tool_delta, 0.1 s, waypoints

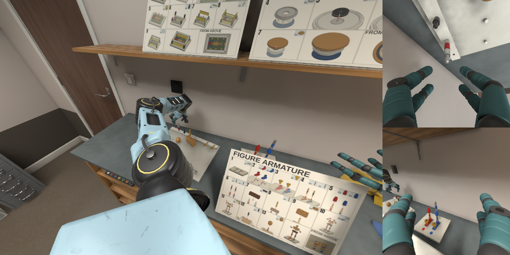R 513 318 244, -10 8 99, 100 0 10, 112, tips 19 -66 131, 19 66 131, -19 66 131, -19 -66 131. L -101 527 763, -29 85 44, -83 1 -55, 46, tips 19 31 131, 19 -31 131, -19 -32 131, -19 31 131. Base. Head 72 38. Camera 656, 0 62 78, 100 0 0

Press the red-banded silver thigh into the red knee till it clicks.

R500500500499500500500t500500500i500500500m500500500r500500500 L516500526500500500488t500493500i500506500m500507500r500493500 B500500500 E498500
